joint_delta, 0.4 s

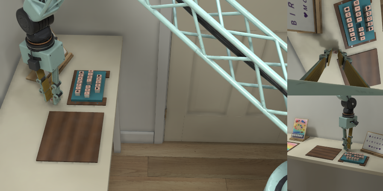R joints 39 64 79 1 38 -104, 751 -581 39, 0 1 -100, -90 43 0, 27. Torso joints 244. Base. Camera 406 424 1035, 1 -71 -70, -100 -2 1

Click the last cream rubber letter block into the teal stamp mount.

R498500500488501506482 B500500500
